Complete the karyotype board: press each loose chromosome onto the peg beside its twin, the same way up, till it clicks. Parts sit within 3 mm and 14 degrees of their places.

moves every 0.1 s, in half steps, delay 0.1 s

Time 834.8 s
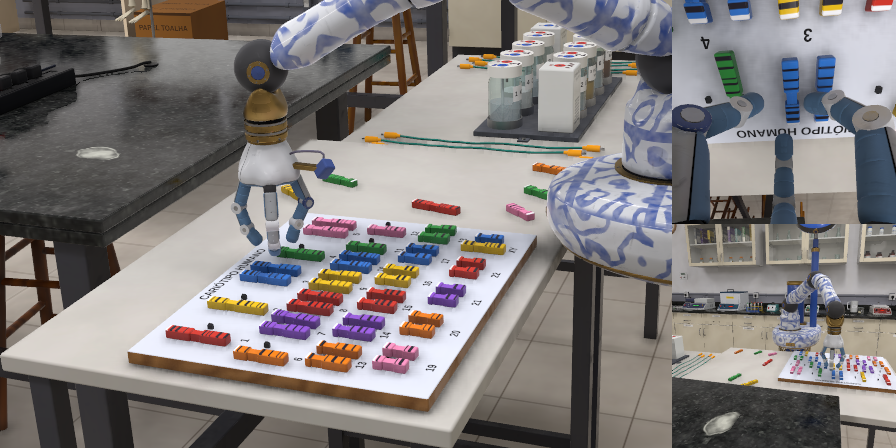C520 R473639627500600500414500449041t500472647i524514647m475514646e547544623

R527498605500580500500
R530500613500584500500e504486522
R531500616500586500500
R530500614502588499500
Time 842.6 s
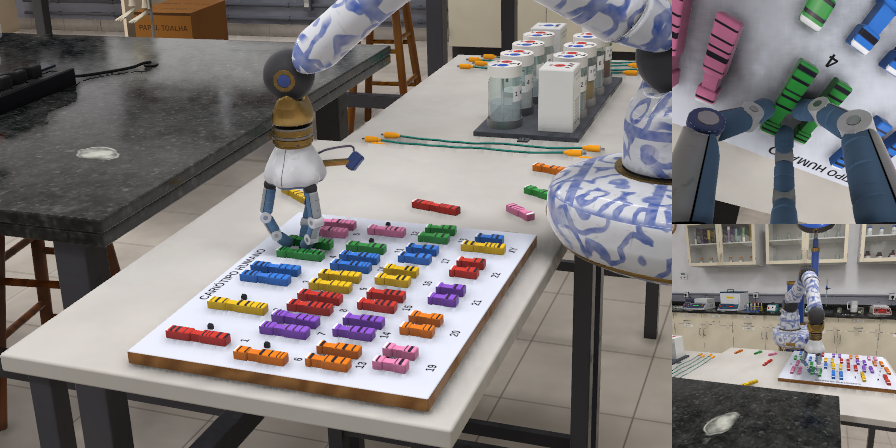C520 R481646644500600500459500409018t500482646i514508646m485509646e548539635

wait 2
Rt500502499i499498499m500499500
R499498498t500501500i500499500m501500500
R499496498t500499500i501501500m499501500
R500494500t500498500i502501500m498501500
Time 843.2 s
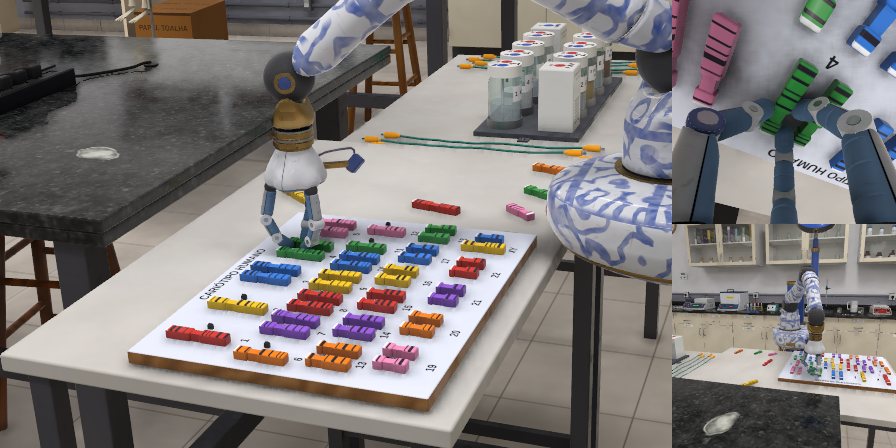C520 R481647644500600500459500409019t500481647i514508646m485509646e548540635

R500486500t500498500i502501500m497501500
R500478500500504500500t500497500i503501500m497501500
R500478500500516500500t500497500i505503500m497501500
R501484502500528500500t500504500i498499500m501499501
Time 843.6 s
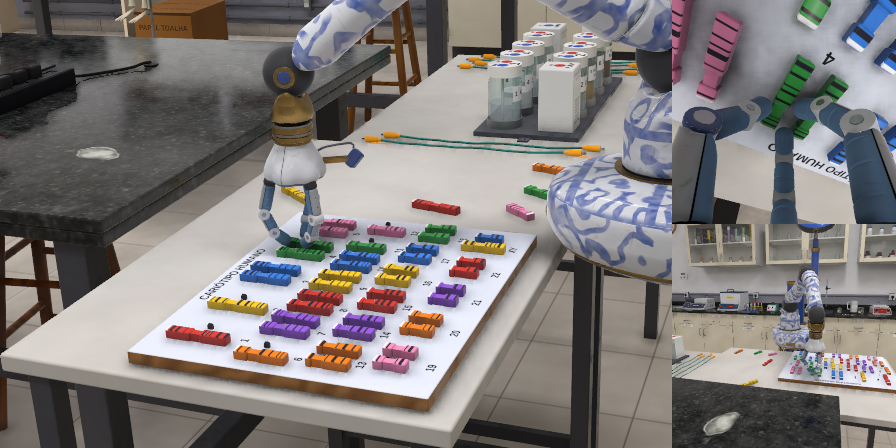C520 R481644644500600500456500410025t500478647i516510646m482510646e549538634

R501492504500534500500t500510500i496497500m507496501
R504498505500534500500t500511500i491495500m509495501
R503502508500534500500t500505498i494496497m506497497
R502504506500534500500t500516491i479488487m520489487
